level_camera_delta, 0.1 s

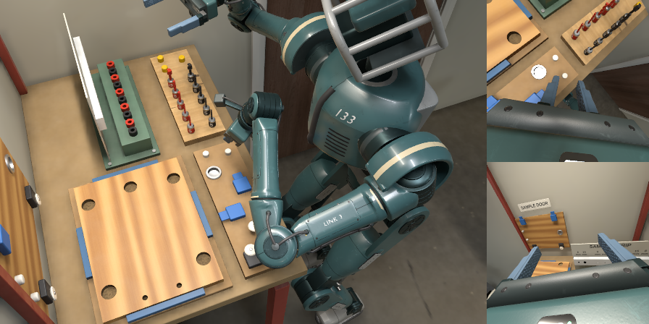R -192 694 943, -84 7 -54, -55 -5 84, 110. L -31 955 814, -35 86 38, 54 -14 83, 34. Base. Camera 1079, 0 80 60, 100 0 0

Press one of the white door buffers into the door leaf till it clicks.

R500500500500500500500 L491530524491485509500
